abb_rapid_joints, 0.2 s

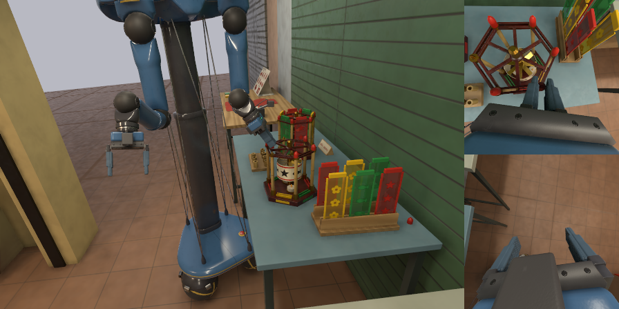R joints 32 -6 129 0 -92 -24, 424 -427 1086, 44 -27 -85, -18 -96 22, 94. L joints -33 0 112 -34 -104 -110, 453 117 1035, 37 41 -83, 74 -67 0, 17. Torso joints 835. Base. Camera 1218 -482 1447, -80 43 -42, 51 86 -9
T_ROB_R: MoveAbsJ [31.5,-5.7,128.9,0.0,-91.8,-24.3], vmax, fine, tool0;
T_ROB_R: g_MoveTo 94.0;
T_ROB_L: MoveAbsJ [-33.2,0.1,112.0,-34.2,-103.5,-109.6], vmax, fine, tool0;
T_ROB_L: g_MoveTo 16.6;
Set_torso [835.0];
Set_base [0.0,0.0,0.0];

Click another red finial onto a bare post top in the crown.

T_ROB_R: MoveAbsJ [31.6,-5.7,128.9,0.0,-91.8,-24.3], vmax, fine, tool0;
T_ROB_L: MoveAbsJ [-33.2,-0.3,110.8,-33.9,-102.0,-108.8], vmax, fine, tool0;
T_ROB_L: g_MoveTo 0.0;
Set_base [0.2,-0.1,0.0];
